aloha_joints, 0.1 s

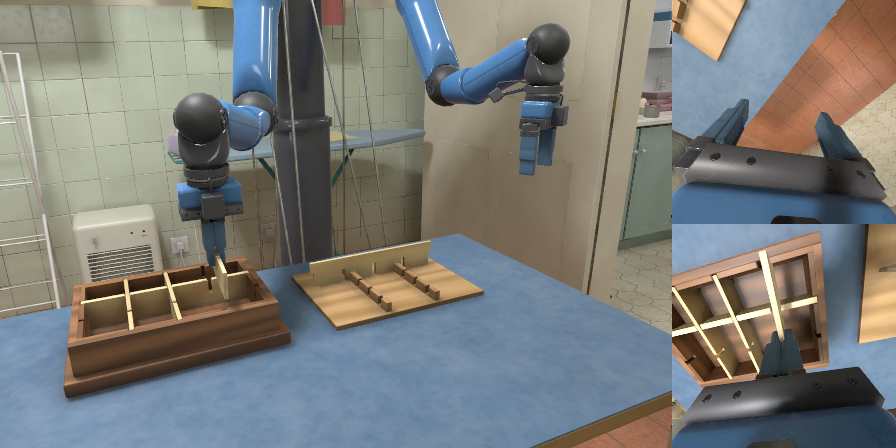R joints 41 13 89 0 -104 -26, 405 -502 944, -2 1 -100, 26 97 0, 5. L joints -12 27 85 0 -112 28, 575 111 1037, 0 0 -100, -28 96 0, 94. Torso joints 817. Camera 1163 -796 1252, -77 55 -31, 59 81 -3
[-0.208, 0.472, 1.488, -0.001, -1.959, 0.488, 1.00, 0.718, 0.233, 1.553, -0.008, -1.808, -0.460, 0.05, 0.817]

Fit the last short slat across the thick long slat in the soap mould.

[-0.207, 0.472, 1.488, -0.001, -1.959, 0.488, 1.00, 0.740, 0.243, 1.529, -0.010, -1.794, -0.534, 0.00, 0.817]
